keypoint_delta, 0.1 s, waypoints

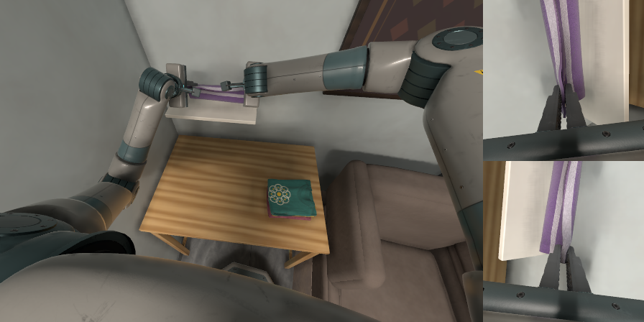R 24 423 642, -7 61 79, 7 -78 62, 11. L -188 427 662, 14 55 82, -6 83 -55, 8. Base. Head 14 54. Camera 870, 0 81 58, 100 0 0

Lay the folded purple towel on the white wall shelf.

R496502558498502496498510492 L496501557498504498498512494 B500500500 E505500
